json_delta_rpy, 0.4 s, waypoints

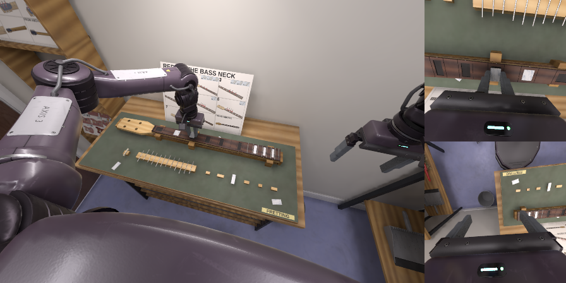R 420 -293 304, 0 0 -100, 0 100 0, 110. L 548 231 86, 0 0 -100, -2 100 0, 22. Base. Head 16 54. Camera 127 18 675, 56 16 -82, 27 -96 0

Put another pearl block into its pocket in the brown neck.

{"right": {"position": {"x": -0.3, "y": 0.7, "z": 0.3}}, "left": {"position": {"x": 1.4, "y": -1.2, "z": 0.3}, "rotation": {"roll": 0.1, "pitch": -0.4, "yaw": 0.0}, "grip": 0.00}, "base": {"forward": -0.1, "left": 0.2, "turn_left": 0.0}}
